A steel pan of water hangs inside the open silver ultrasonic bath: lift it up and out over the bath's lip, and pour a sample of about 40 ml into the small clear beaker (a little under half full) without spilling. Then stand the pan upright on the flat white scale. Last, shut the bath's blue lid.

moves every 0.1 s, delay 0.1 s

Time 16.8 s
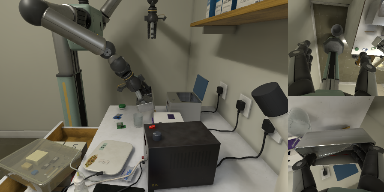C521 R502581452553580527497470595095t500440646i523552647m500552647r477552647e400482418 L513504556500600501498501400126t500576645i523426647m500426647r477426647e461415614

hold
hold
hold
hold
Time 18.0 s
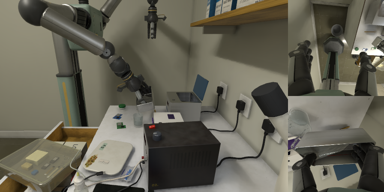C521 R501581452553580528497469595095t500440646i523552647m500552647r477552647e400482418 L513504556500600501498501400126t500576645i523426647m500426647r477426647e461415614

hold
hold
R498498500501500499500
hold
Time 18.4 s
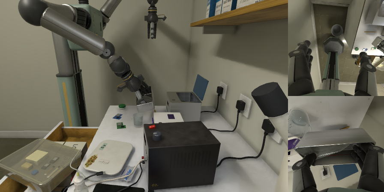C521 R501581452553580528497469595095t500440646i523552647m500552647r477552647e400482418 L513504556500600501498501400126t500576645i523426647m500426647r477426647e461415614

hold
hold
hold
hold
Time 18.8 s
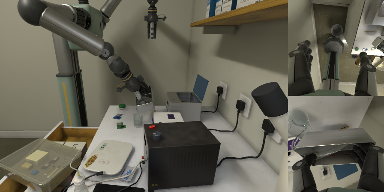C521 R501581452554579529496468595095t500440646i523552647m500552647r477552647e399482418 L513504556500600501498501400126t500576645i523426647m500426647r477426647e461415614

hold
hold
R499497501500500499500
hold
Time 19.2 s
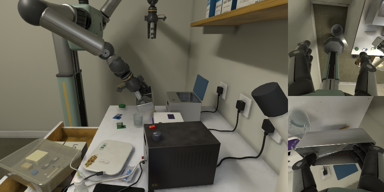C521 R501581452554579529496468595095t500440646i523552647m500552647r477552647e399482418 L513504556500600501498501400126t500576645i523426647m500426647r477426647e461415614

R498498501
hold
R498498500501500500500
hold
